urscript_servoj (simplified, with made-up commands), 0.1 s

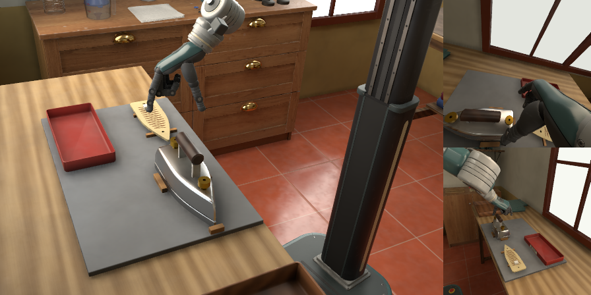R joints 58 53 -97 116 13 -68 123, 489 -136 182, 15 27 -95, 87 -50 -1, 68, tips 15 -11 124, 15 100 125, 6 44 74, -10 40 66, -21 39 59. Torso joints 901. Base. Camera 946 622 669, -51 -66 -55, -81 59 5
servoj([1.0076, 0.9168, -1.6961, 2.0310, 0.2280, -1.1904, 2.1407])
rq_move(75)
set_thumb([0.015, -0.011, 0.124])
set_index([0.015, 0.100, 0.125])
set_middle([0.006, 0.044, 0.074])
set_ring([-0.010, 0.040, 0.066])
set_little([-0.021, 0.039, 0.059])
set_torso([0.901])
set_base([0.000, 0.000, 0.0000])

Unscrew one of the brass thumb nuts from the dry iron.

servoj([0.9923, 0.9124, -1.6991, 2.0112, 0.2116, -1.1678, 2.1414])
rq_move(121)
set_thumb([0.015, 0.001, 0.124])
set_index([0.015, 0.086, 0.125])
set_middle([0.006, 0.044, 0.075])
